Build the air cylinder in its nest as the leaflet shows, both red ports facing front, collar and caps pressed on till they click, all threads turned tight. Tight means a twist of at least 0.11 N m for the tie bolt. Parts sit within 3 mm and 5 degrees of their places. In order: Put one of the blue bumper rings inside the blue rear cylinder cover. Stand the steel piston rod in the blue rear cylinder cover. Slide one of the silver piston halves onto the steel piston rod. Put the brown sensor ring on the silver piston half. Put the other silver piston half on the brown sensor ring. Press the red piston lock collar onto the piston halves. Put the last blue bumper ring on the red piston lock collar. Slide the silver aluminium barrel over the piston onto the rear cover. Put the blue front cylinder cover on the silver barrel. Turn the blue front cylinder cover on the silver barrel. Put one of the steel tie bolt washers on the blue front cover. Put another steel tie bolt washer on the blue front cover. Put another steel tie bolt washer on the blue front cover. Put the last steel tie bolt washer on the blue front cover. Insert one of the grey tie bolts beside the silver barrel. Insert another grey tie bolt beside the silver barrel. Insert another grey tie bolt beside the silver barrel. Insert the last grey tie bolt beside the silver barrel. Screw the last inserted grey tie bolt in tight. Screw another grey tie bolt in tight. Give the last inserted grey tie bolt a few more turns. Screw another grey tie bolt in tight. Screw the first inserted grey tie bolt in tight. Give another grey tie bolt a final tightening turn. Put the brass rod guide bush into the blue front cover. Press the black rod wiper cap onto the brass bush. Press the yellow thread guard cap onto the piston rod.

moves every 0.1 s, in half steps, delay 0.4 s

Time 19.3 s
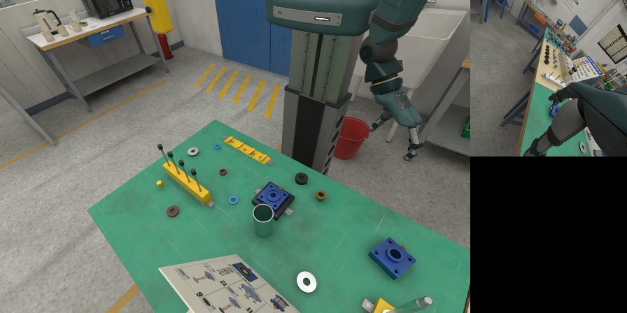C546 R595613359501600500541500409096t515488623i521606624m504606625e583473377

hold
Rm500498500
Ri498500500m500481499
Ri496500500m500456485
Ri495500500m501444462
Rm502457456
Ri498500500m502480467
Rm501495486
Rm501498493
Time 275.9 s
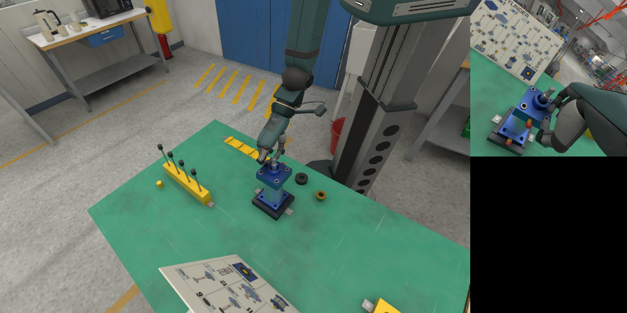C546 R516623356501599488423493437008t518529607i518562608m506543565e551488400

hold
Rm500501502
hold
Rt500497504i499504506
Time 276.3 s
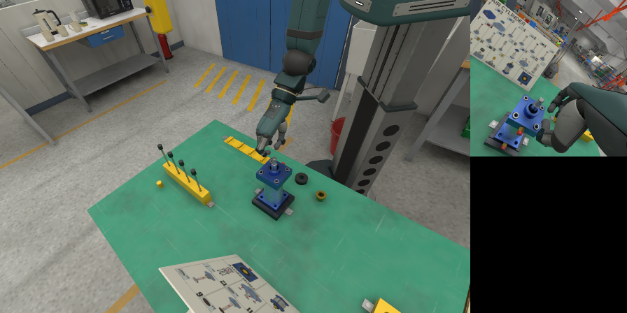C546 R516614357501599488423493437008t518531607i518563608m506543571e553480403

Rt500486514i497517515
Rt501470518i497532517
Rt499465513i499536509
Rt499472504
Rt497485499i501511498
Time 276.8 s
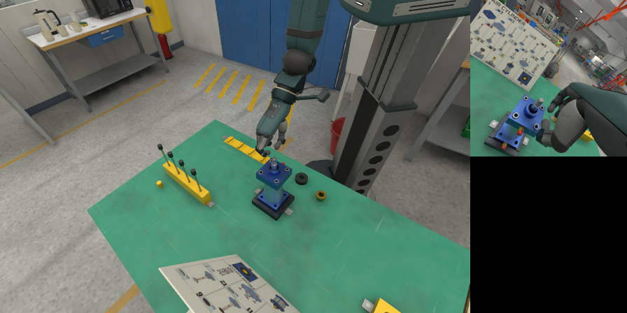C546 R516614356501599488423493437011t518529609i517566611m506544574e553480403

Rt498493498
hold
hold
R480498500502502500500t500511501i500485501
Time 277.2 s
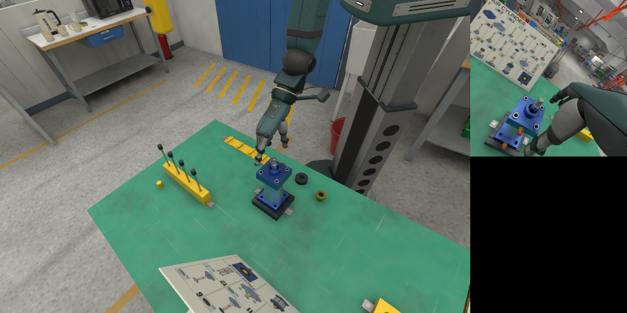C546 R516614356501599488423493437066t517492625i515604624m506544575e553480403

R458498500504504500500t500516501i500484501
R446500499504504500500i500485501
R444500499504504500500t500511500i500488500
R444500499502504500500t499513500i499487500
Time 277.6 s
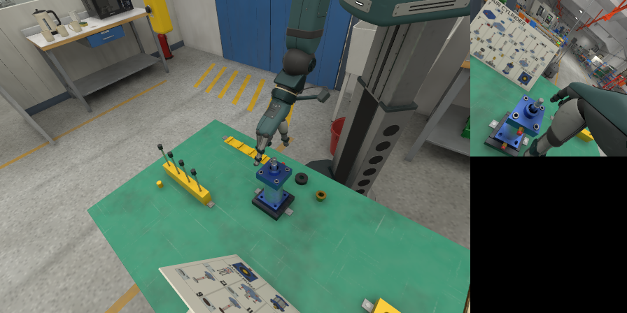C546 R516614356501599488423493437071t516488623i515605624m506544575e553480403

R444498499502504500500t500514500i500488500
R444500501504504500500t500512500i500488500
R444500501504504500500t500510500i500489500
R444498499t500509500i500495500
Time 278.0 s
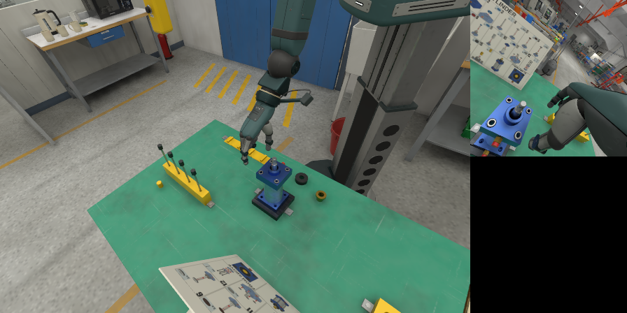C546 R504614356501600491421495439043t516506624i515584625m506544575e550482405

R444498501502502502500t500501500
R442498501502502500500t500502499i500494499m500500498
R442500499504504500500t500503500i500498500m500499500
R444500499t500504499i500497499m500500499
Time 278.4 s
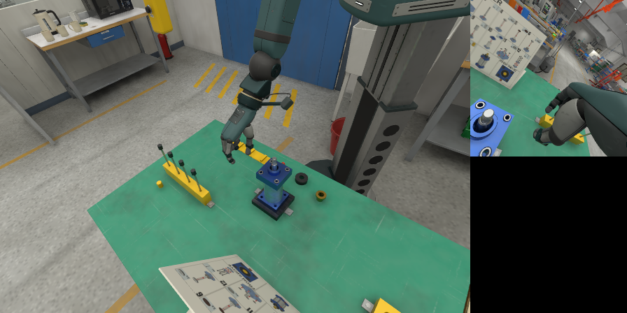C546 R493614355501600493419497441022t515520625i515570625m506544575e546485407

R444498499502502502500t501507499i501496499m500500497
R444498501504502500500t500501500i500499500m500500501
R444500501504502500500t500503500i500497500m500500499
R444500499t499497501i499503501m500500502
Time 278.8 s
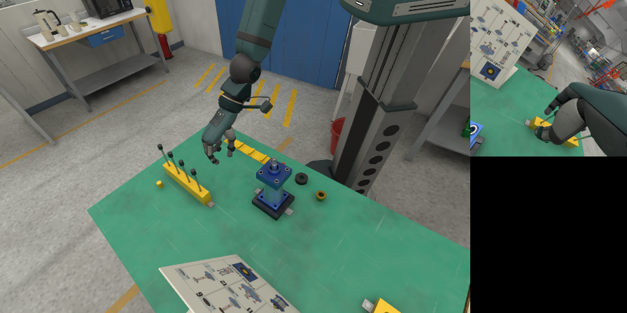C546 R480614355501600496418498443016t515524624i515567625m506543574e543490409

R446500501502502502500t499499501
R450498501502500500500
R458498500502500500500
R476500500
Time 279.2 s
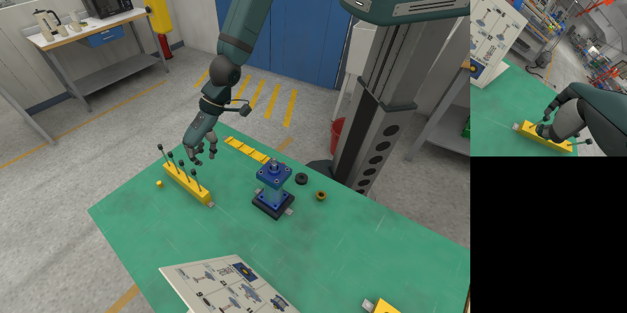C546 R468614355501600498417500444011t516528624i516564625m507543573e539497410

R492500502
hold
hold
R498516500
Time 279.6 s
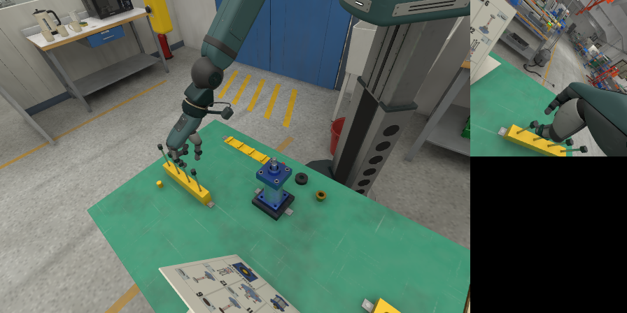C546 R459614354501600500417501444014t515526625i515567625m507544574e537505412

R498534500
R500542500
R500540500
R500534502
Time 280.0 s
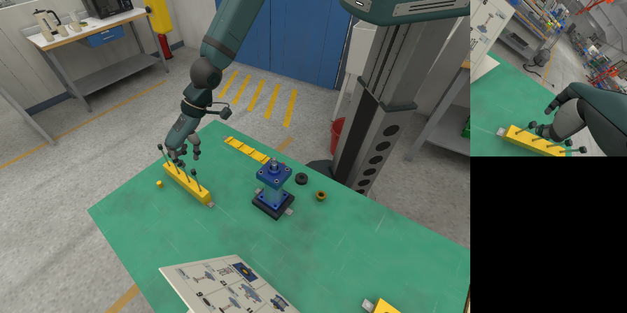C546 R458614355500600500417500444014t515526625i515567625m507544574e537505412

R500524502
R500512500
hold
hold
